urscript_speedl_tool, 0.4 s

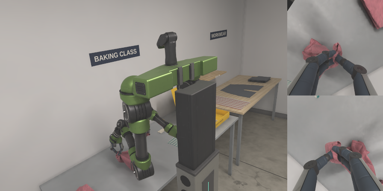R -58 821 1446, -2 100 1, 29 2 -96, 0, tips 0 -7 146, 12 1 147, -12 5 148. L -274 823 1186, -1 100 2, -100 -1 6, 0, tips 0 7 145, 12 -6 147, -12 -5 147. Base. Camera 1040, -3 32 95, 99 10 0

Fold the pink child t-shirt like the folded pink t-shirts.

speedl(in_tool([-0.011, -0.060, -0.133, 0.14, -0.14, 0.05]), a=5) # right
rq_move(255) # right
set_thumb([0.000, 0.000, 0.000]) # right
set_index([0.000, 0.000, 0.000]) # right
set_middle([0.000, 0.000, 0.000]) # right
speedl(in_tool([-0.037, 0.086, -0.130, -0.10, -0.16, 0.15]), a=5) # left
rq_move(255) # left
set_thumb([0.000, 0.000, 0.000]) # left
set_index([0.000, 0.000, 0.000]) # left
set_middle([0.000, 0.000, 0.000]) # left
set_base([0.000, 0.000, 0.000])
